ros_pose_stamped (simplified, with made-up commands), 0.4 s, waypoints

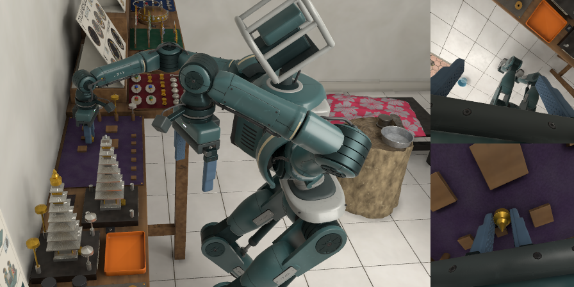R 597 -253 15, 0 0 -100, 19 98 0, 25. L 323 383 337, 2 3 -100, 37 -93 -2, 110. Base. Camera 423 1172 923, -15 -82 -55, -99 14 6
right_pose: {position: {x: 0.5971, y: -0.2526, z: 0.0149}, orientation: {x: 0.093, y: 0.996, z: 0.000, w: 0.000}}
right_gripper: {position: 0.0246}
left_pose: {position: {x: 0.3227, y: 0.3827, z: 0.3369}, orientation: {x: -0.982, y: -0.189, z: -0.013, w: 0.013}}
left_gripper: {position: 0.1100}
base: {forward: 0.0000, left: 0.0000, turn_left: 0.000}

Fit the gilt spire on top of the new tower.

right_pose: {position: {x: 0.5971, y: -0.2527, z: 0.0209}, orientation: {x: 0.093, y: 0.996, z: 0.001, w: 0.000}}
right_gripper: {position: 0.0000}
base: {forward: 0.0001, left: 0.0001, turn_left: 0.000}
